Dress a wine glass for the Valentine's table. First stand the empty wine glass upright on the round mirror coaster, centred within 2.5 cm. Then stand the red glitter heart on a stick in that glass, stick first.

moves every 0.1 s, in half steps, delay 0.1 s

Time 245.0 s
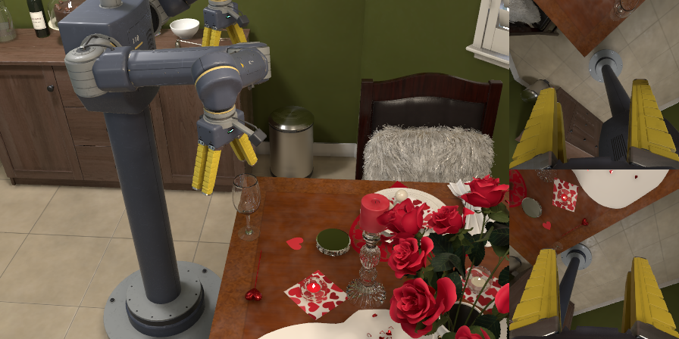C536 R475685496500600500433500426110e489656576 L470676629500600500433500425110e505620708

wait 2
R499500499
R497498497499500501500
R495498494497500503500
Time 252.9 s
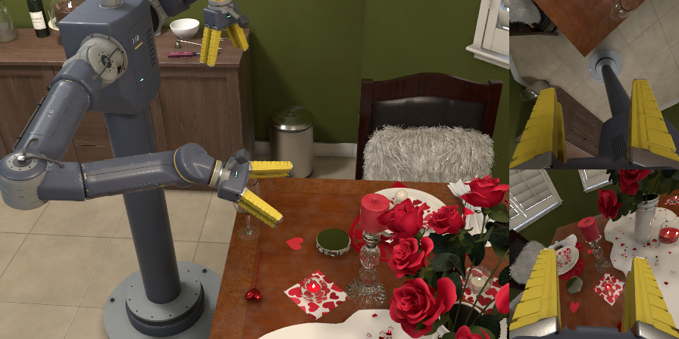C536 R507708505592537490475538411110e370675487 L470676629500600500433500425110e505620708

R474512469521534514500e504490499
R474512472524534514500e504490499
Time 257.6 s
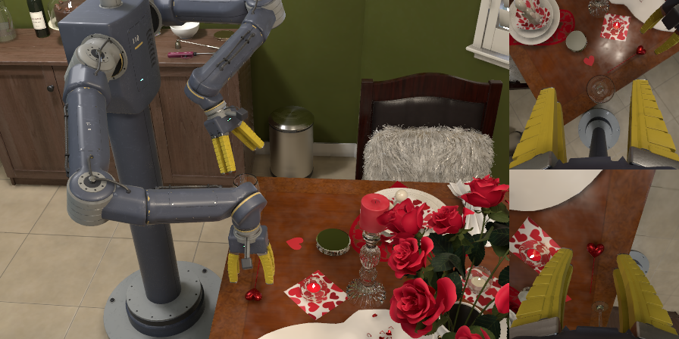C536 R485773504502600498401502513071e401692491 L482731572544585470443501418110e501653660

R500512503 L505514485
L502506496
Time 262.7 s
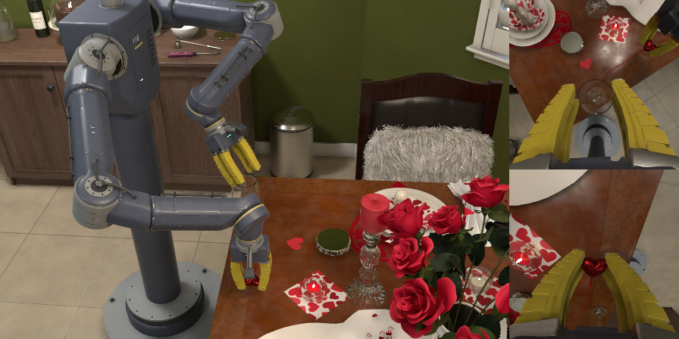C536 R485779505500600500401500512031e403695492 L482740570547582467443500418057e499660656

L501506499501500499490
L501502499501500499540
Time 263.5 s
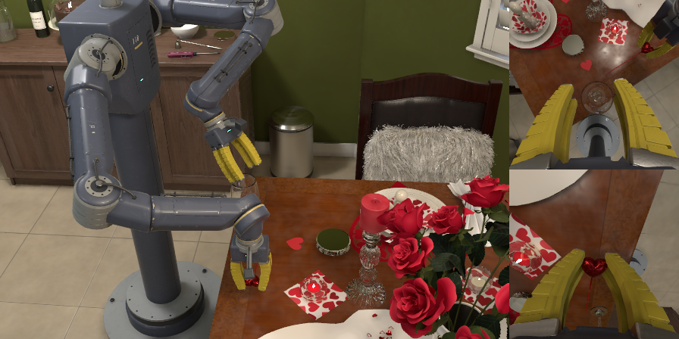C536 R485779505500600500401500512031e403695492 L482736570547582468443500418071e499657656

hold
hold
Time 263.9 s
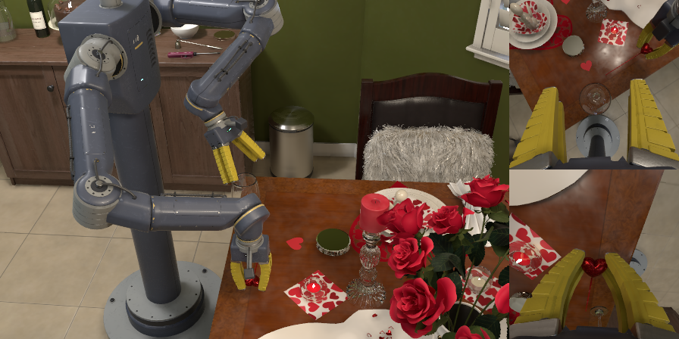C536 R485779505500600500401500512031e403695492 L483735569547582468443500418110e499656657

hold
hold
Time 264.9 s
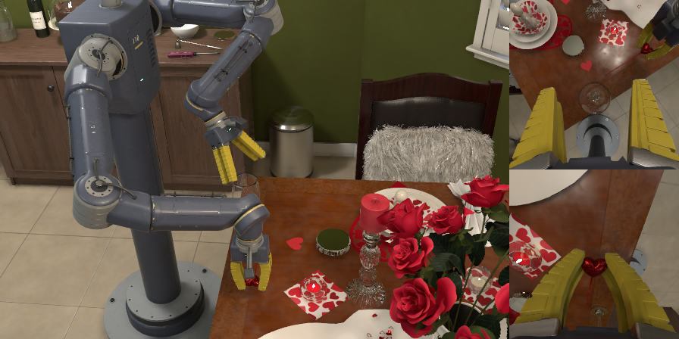C536 R485779505500600500401500512031e403695492 L483735569547582468443500418110e499656657

L499532501
L500558503
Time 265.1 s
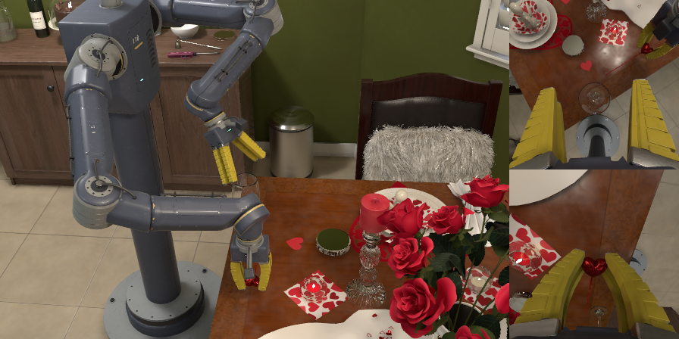C536 R485779505500600500401500512031e403695492 L483736569547582468443500418110e499657656

L498580504e499560493
L498584504e497566494
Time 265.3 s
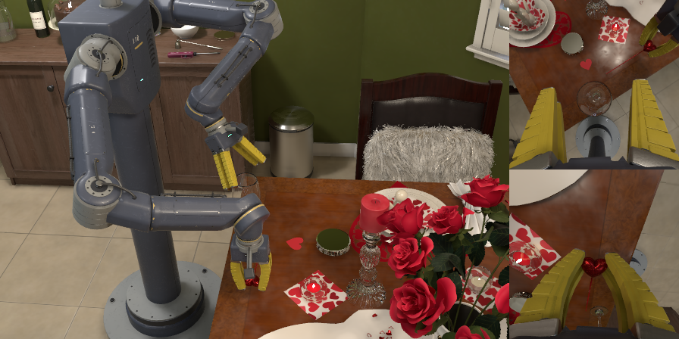C536 R485779505500600500401500512031e403695492 L483742570547582468443500418110e499661656

L498572504e496556496
L499548501e497536497
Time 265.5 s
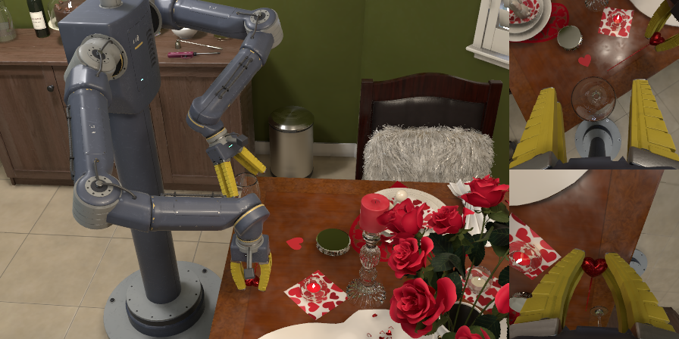C536 R485779505500600500401500512031e403695492 L483751570547582468443500418110e499668655

L499528501e497522497
Le499510499
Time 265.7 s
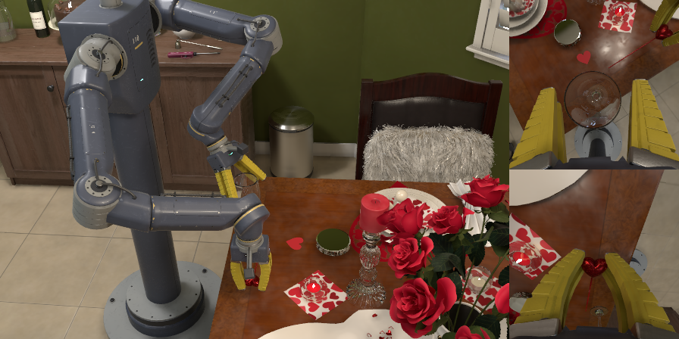C536 R485779505500600500401500512031e403695492 L482757570547582468443500418110e498672655

hold
L500500500
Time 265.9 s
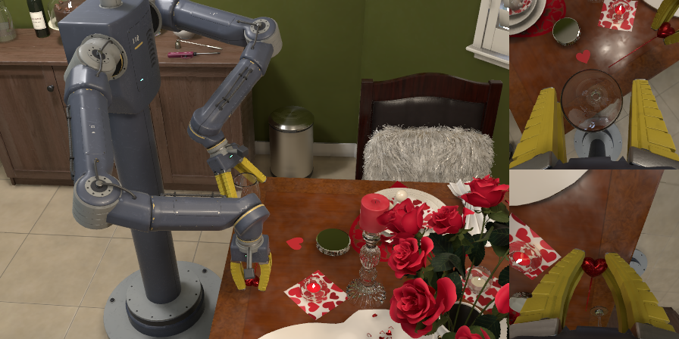C536 R485779505500600500401500512031e403695492 L482758570547582468443500418110e498673655

hold
L500500500500500500460
L501500501500500500460
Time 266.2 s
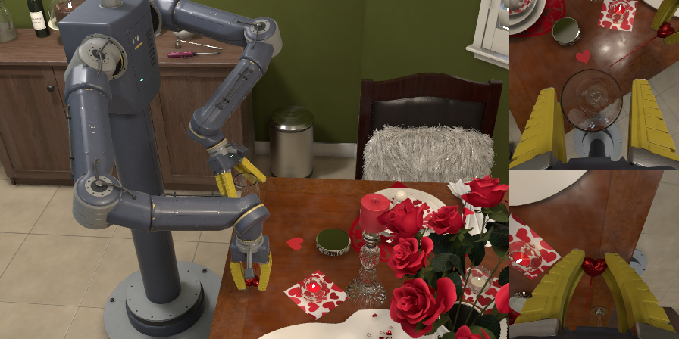C536 R485779505500600500401500512031e403695492 L482758570547582468443500418110e498673655

L501500501500500500460
hold
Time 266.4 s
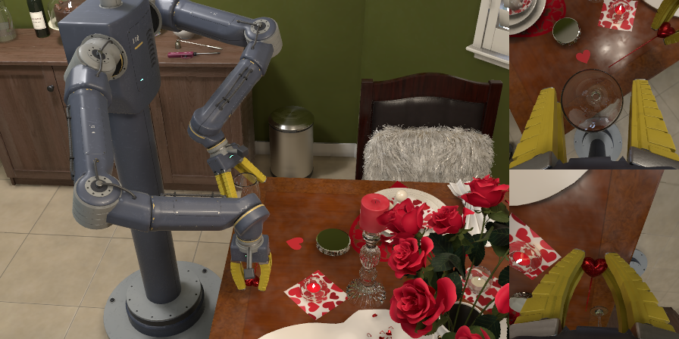C536 R485779505500600500401500512031e403695492 L482758571547582468443500418103e498673655

L499500499500500500460
L499500499500500500460
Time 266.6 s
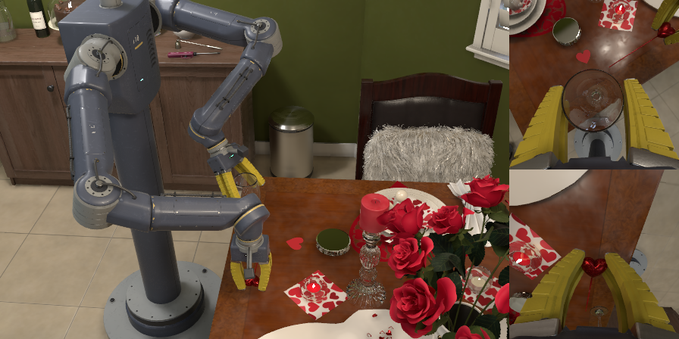C536 R485779505500600500401500512031e403695492 L482758571547582467443500418085e498673655

L500500500500500500460
L500500500500500500490
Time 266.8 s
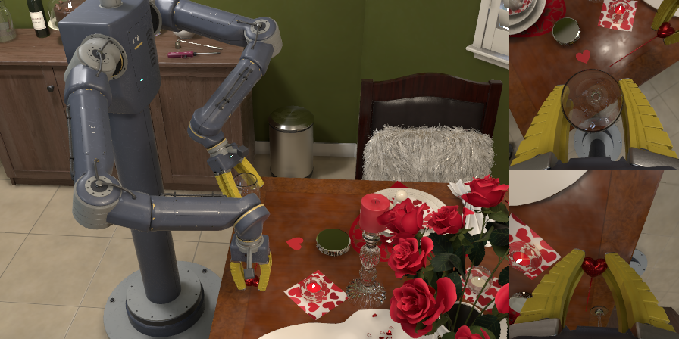C536 R485779505500600500401500512031e403695492 L482758570547582468443500418078e498673655

L500500500500500500490
L500500500501500499490
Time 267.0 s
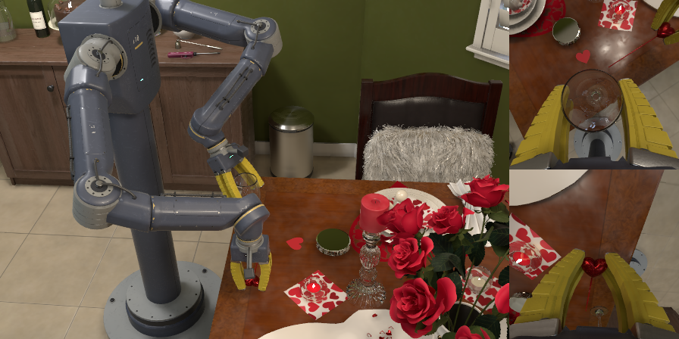C536 R485779505500600500401500512031e403695492 L482758570546582467443500418078e498673655

hold
hold
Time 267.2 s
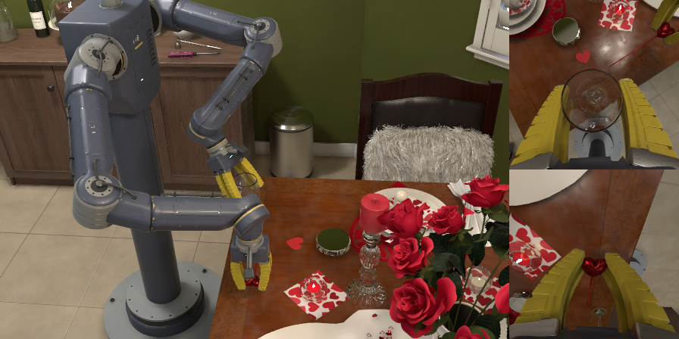C536 R485779505500600500401500512031e403695492 L482758570547582468443500418078e498673655

hold
hold
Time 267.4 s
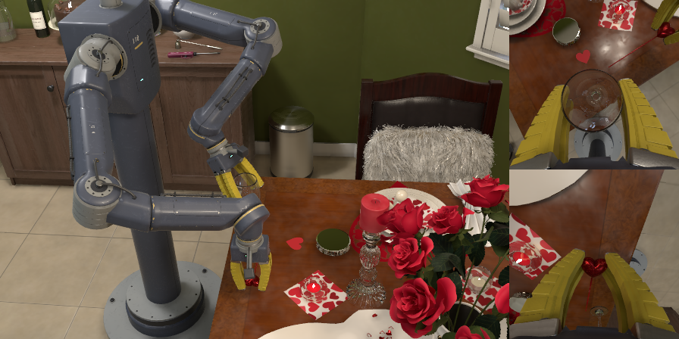C536 R485779505500600500401500512031e403695492 L482758570547582468443500418078e498673655

hold
L500492500
L500480500
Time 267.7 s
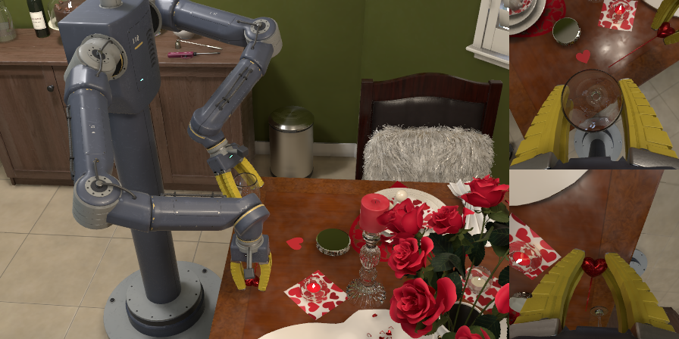C536 R485779505500600500401500512031e403695492 L482758570547582468443500418078e498673655

L500462500500500500500
L500448500
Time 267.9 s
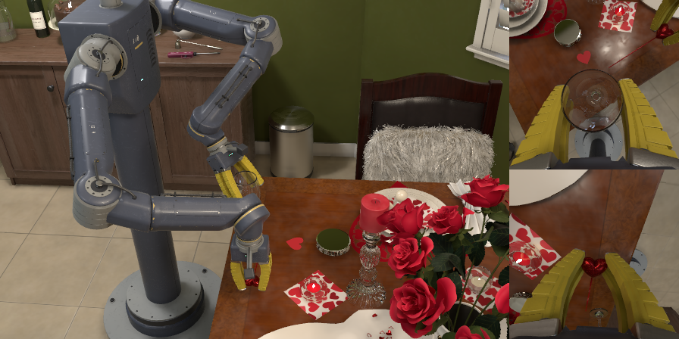C536 R485779505500600500401500512031e403695492 L482755570547582468443501418078e498672655

L500440500
L499442499
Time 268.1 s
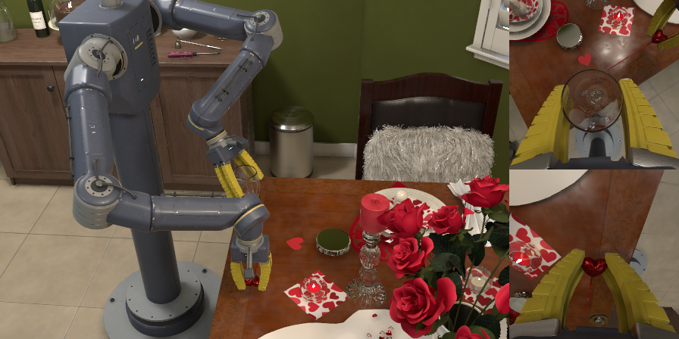C536 R485779505500600500401500512031e403695492 L482750571547582468443500418078e499668655

L500456500
L500472500e503486506
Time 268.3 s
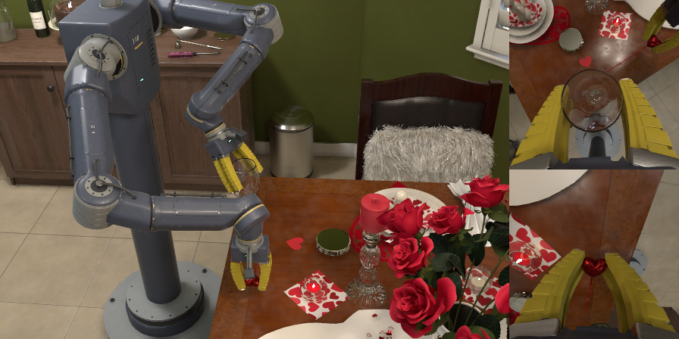C536 R485779505500600500401500512031e403695492 L482744570547582468443500418078e499663656

L500486500
hold
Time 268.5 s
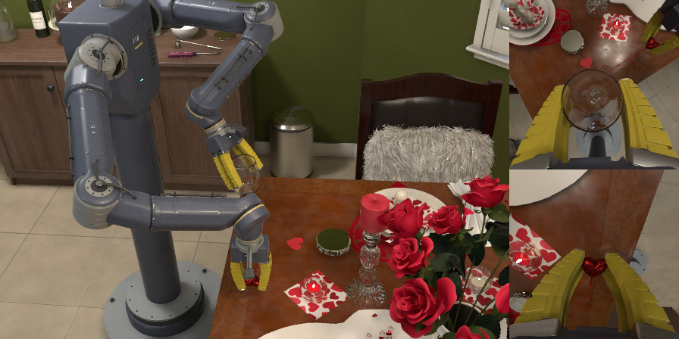C536 R485779505500600500401500512031e403695492 L482742570547582468443500418078e499661656

hold
hold
R500484500500496497500 L513500496
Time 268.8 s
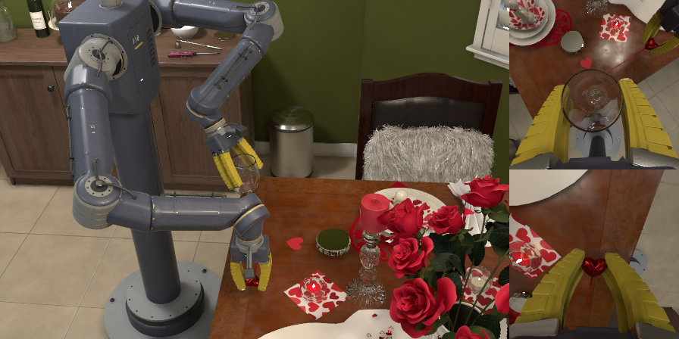C536 R485779505500600500401500512031e403695492 L482741570547582468443500418078e499661656

R501466501500490494500 L531498493
R503438500500480489500 L556498487
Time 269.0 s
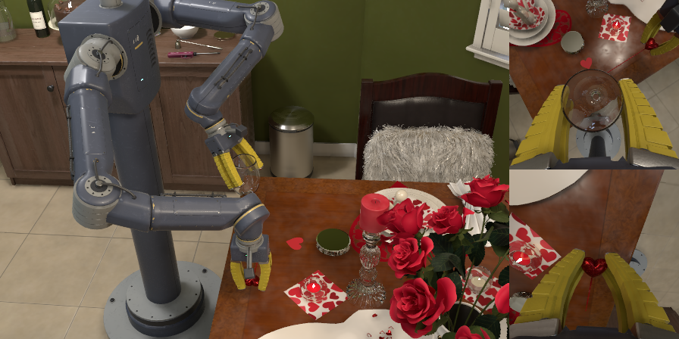C536 R485778505501600500401501511031e402695492 L483741570547582468443500418078e499661656

R503418500501472483500 L579498482
R503404500501468480500 L593500477
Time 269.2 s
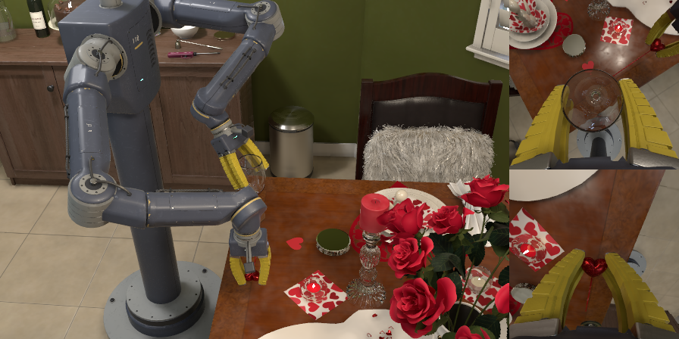C536 R485773505505600500400504505031e400692491 L489741569547582468443500418078e500661658

R506402503501468480500 L602498474e512522519
R508402503498466480500 L604498475
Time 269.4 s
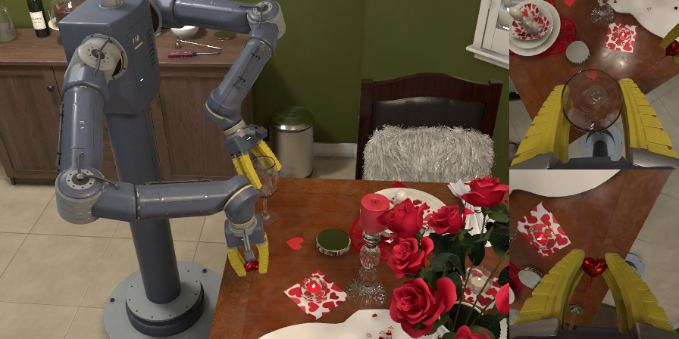C536 R485763505512599501401512493031e395688489 L498741566547583468443501418078e501662660

R507406505497466479500 L604500475
R508410506497468479500 L600504473
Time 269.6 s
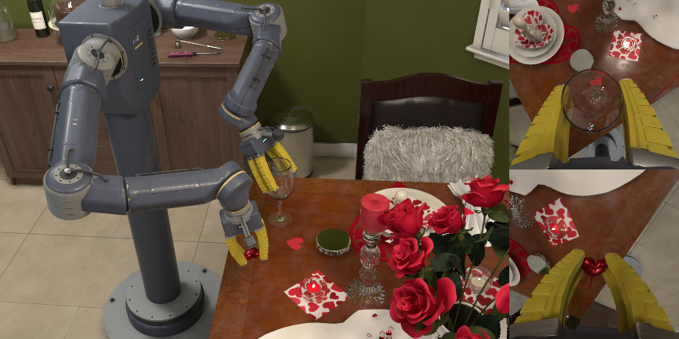C536 R486752505519598502404519481031e391684488 L509741564546583468443500418078e502665661

R511414506497468479500 L600512473
R512418508494468479500 L599518474
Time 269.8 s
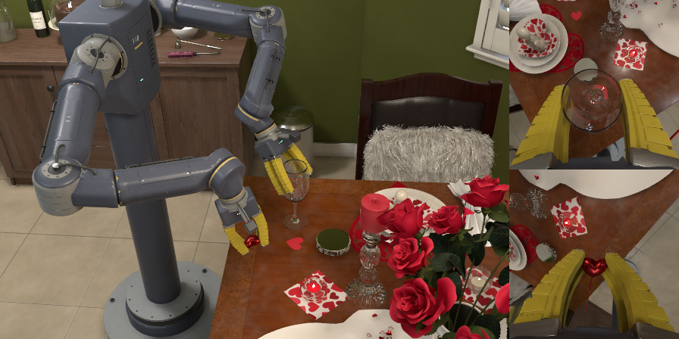C536 R487743506526596503408526470031e387680487 L520742561546583468443500418078e502667661

R512422508491468478500 L594526476e487548480
R514426509491468478500 L580528481
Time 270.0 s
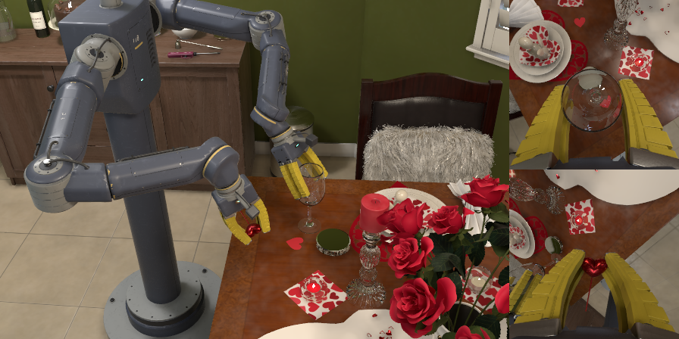C536 R488732507535594505417533456031e383676486 L533745557546583468443500418078e500673658

R517430509491468478500 L562530484
R515434511490470477500 L537526490
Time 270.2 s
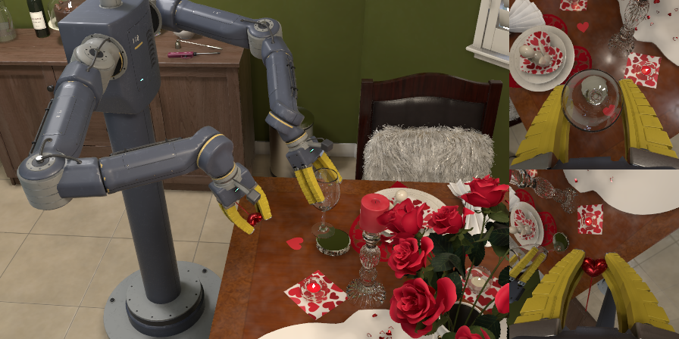C536 R490726508540592505423537448031e382675486 L539747556546583468443500418078e499676657

R515442511490474480500 L516526494
R511456509491480484500 L503520497
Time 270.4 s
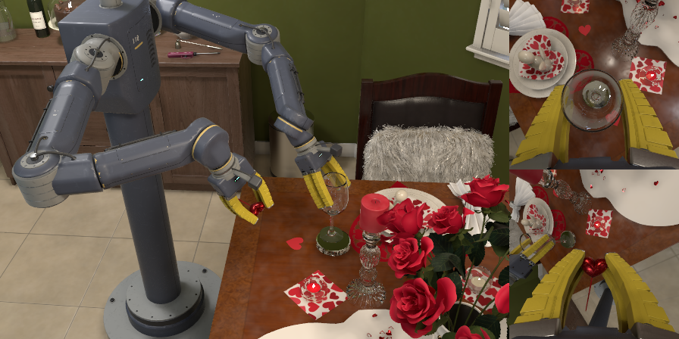C536 R491719509546588507433540438031e380674486 L544750555546583468443500418078e498679655

R508472506495486488500 L499512499
R504486502
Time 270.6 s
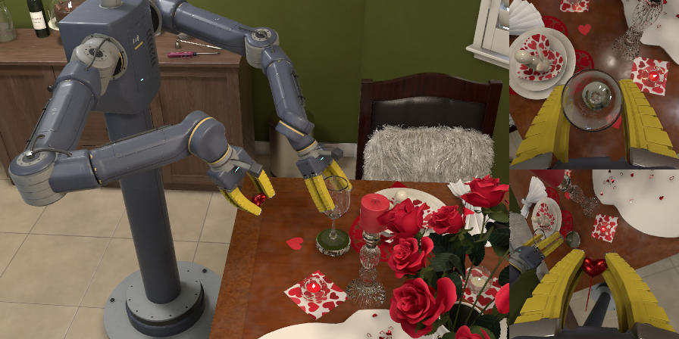C536 R493714510551586507440541432031e379673486 L545752554547582468443500418078e497681654

hold
R500500500500500500500
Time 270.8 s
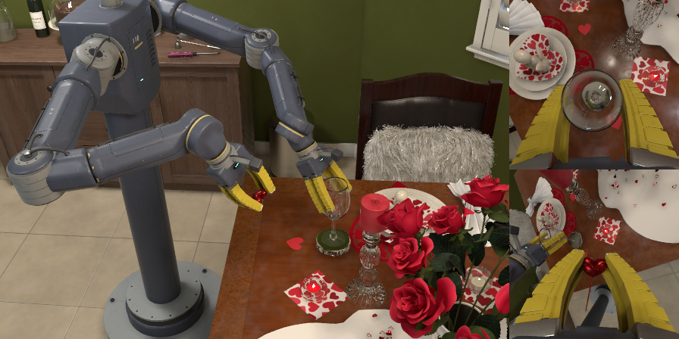C536 R493712510553584508443542429031e378672486 L544753554547582468443500418078e497681654

hold
L500502500500500500517
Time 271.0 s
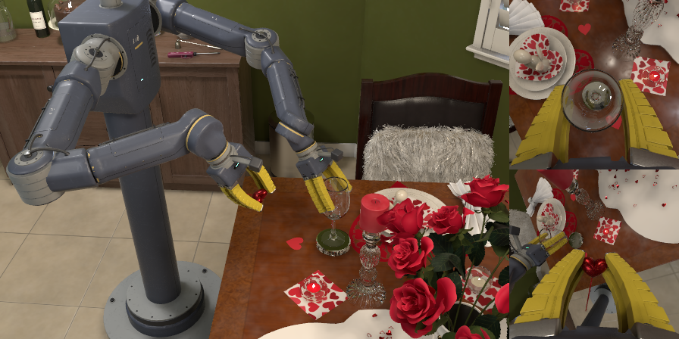C536 R493712510553584508443543430031e378672486 L544753554547582468443500418078e497681654

hold
hold
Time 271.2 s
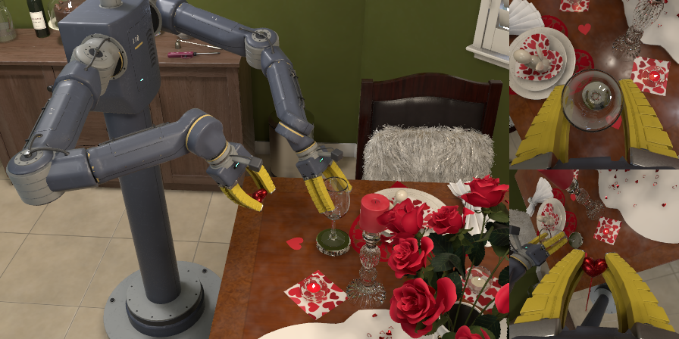C536 R493712510553584508443542429031e378672486 L544753554547582468443500418078e497681654

hold
hold
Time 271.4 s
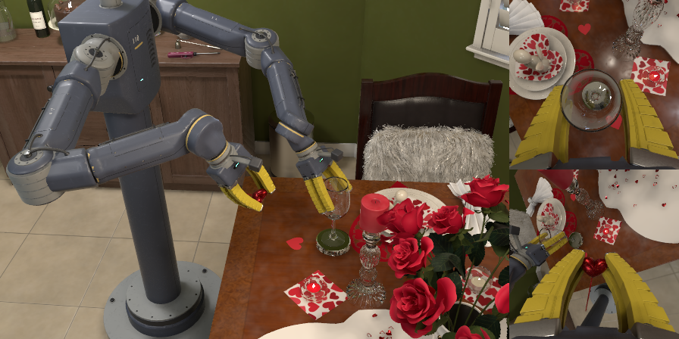C536 R493712510553584508443542429031e378672486 L544753554547582468443500418086e497681654

hold
R501500501 L500498500
